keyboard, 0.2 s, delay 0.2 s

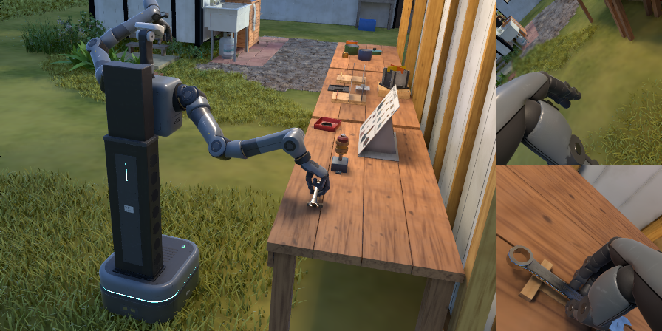R 298 834 1654, 1 100 -2, 97 -1 -24, 12, tips 17 32 123, 25 60 125, 6 61 124, -13 41 58. L -445 466 2687, 0 100 0, -31 0 -95, 96, tips 17 13 122, 29 -106 123, 6 -107 125, -18 -107 121. Base. Camera 1719, 2 41 91, 100 -4 0

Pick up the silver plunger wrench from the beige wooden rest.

R> a9 r20 w25 q6 x12
